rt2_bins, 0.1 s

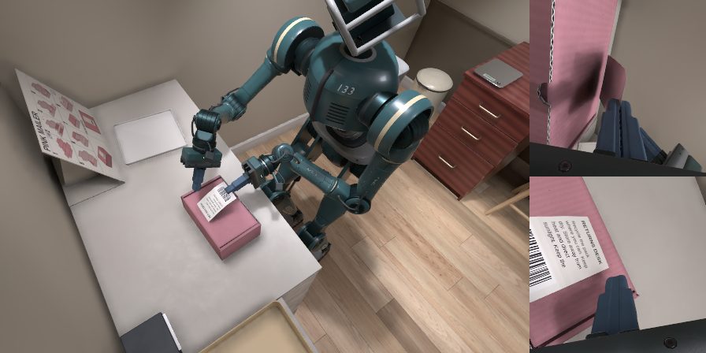R 536 -79 141, 47 30 -83, 88 -22 42, 0. L 458 -15 129, 97 -3 -22, 22 -1 98, 0. Base. Camera 737 460 977, -39 -44 -81, -79 61 5

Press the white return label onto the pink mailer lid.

0 129 135 126 129 133 130 254 127 128 123 128 128 128 255 128 128 128
